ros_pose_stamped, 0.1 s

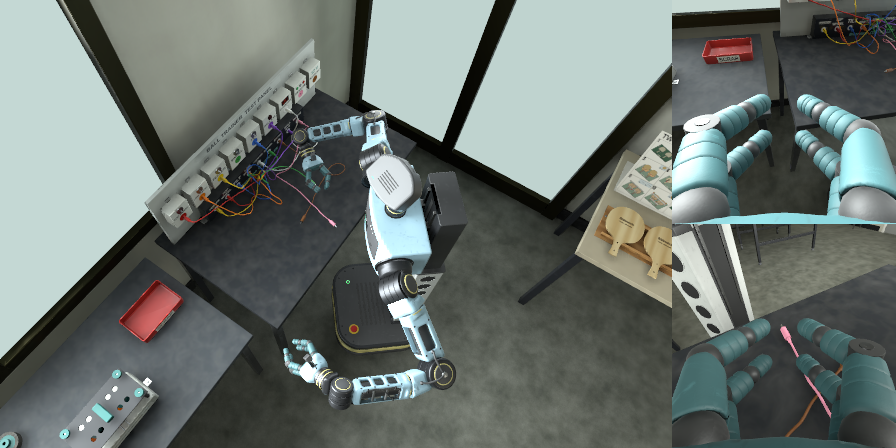R 253 -310 116, -29 89 -36, 95 31 -2, 22, tips 19 -19 131, 19 19 131, -19 19 131, -19 -19 131. L 403 356 254, 58 -69 -42, -77 -64 0, 21, tips 19 19 131, 19 -19 131, -19 -19 131, -19 19 131. Base. Camera 343 672 1731, -7 -45 -89, -99 11 3
right_pose: {position: {x: 0.2527, y: -0.3105, z: 0.1164}, orientation: {x: -0.489, y: -0.663, z: -0.328, w: 0.463}}
right_gripper: {position: 0.0222}
right_thumb: {thumb_x: 0.0186, thumb_y: -0.0191, thumb_z: 0.1313}
right_index: {index_x: 0.0186, index_y: 0.0193, index_z: 0.1309}
right_middle: {middle_x: -0.0186, middle_y: 0.0195, middle_z: 0.1311}
right_ring: {ring_x: -0.0186, ring_y: -0.0193, ring_z: 0.1309}
left_pose: {position: {x: 0.4028, y: 0.3565, z: 0.2544}, orientation: {x: 0.764, y: -0.357, z: 0.488, w: 0.227}}
left_gripper: {position: 0.0214}
left_thumb: {thumb_x: 0.0186, thumb_y: 0.0187, thumb_z: 0.1313}
left_index: {index_x: 0.0186, index_y: -0.0189, index_z: 0.1311}
left_middle: {middle_x: -0.0186, middle_y: -0.0191, middle_z: 0.1310}
left_ring: {ring_x: -0.0186, ring_y: 0.0188, ring_z: 0.1310}
base: {forward: 0.0000, left: 0.0000, turn_left: 0.000}

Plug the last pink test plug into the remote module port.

right_pose: {position: {x: 0.2624, y: -0.2663, z: 0.1054}, orientation: {x: -0.406, y: -0.699, z: -0.294, w: 0.510}}
right_gripper: {position: 0.0221}
right_index: {index_x: 0.0186, index_y: 0.0196, index_z: 0.1310}
right_middle: {middle_x: -0.0186, middle_y: 0.0198, middle_z: 0.1310}
right_ring: {ring_x: -0.0186, ring_y: -0.0192, ring_z: 0.1309}
left_pose: {position: {x: 0.4030, y: 0.3566, z: 0.2544}, orientation: {x: 0.763, y: -0.357, z: 0.488, w: 0.227}}
left_gripper: {position: 0.0218}
left_thumb: {thumb_x: 0.0186, thumb_y: 0.0189, thumb_z: 0.1313}
left_index: {index_x: 0.0186, index_y: -0.0192, index_z: 0.1312}
left_middle: {middle_x: -0.0186, middle_y: -0.0194, middle_z: 0.1311}
left_ring: {ring_x: -0.0186, ring_y: 0.0192, ring_z: 0.1311}
base: {forward: 0.0001, left: -0.0001, turn_left: 0.000}
